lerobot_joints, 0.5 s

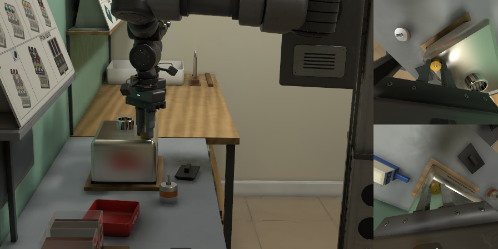R joints 103 6 -128 94 -53 10 -59, 521 -91 911, 0 0 -100, -83 55 0, 25. L joints 95 9 -111 99 -69 1 56, 485 75 911, 0 0 -100, 83 -55 0, 25. Torso joints 776. Base. Camera 102 1509 1333, 18 -95 -26, -98 -19 2
{"right_j1.pos": 103.1, "right_j2.pos": 5.8, "right_j3.pos": -127.8, "right_j4.pos": 94.5, "right_j5.pos": -52.7, "right_j6.pos": 10.4, "right_j7.pos": -58.9, "right_grip.pos": 23, "left_j1.pos": 94.7, "left_j2.pos": 8.9, "left_j3.pos": -111.5, "left_j4.pos": 99.3, "left_j5.pos": -68.9, "left_j6.pos": 1.1, "left_j7.pos": 56.2, "left_grip.pos": 23, "t1.pos": 775.6, "forward.pos": 0.0, "left.pos": 0.0, "turn_left.pos": 0.0}

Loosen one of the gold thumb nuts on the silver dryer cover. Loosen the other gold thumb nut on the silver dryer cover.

{"right_j1.pos": 103.8, "right_j2.pos": 5.5, "right_j3.pos": -129.0, "right_j4.pos": 94.9, "right_j5.pos": -51.5, "right_j6.pos": 10.7, "right_j7.pos": -128.6, "right_grip.pos": 14, "left_j1.pos": 94.2, "left_j2.pos": 9.0, "left_j3.pos": -110.5, "left_j4.pos": 99.1, "left_j5.pos": -70.1, "left_j6.pos": 1.0, "left_j7.pos": 126.1, "left_grip.pos": 14, "t1.pos": 774.9, "forward.pos": 0.0, "left.pos": 0.0, "turn_left.pos": 0.0}
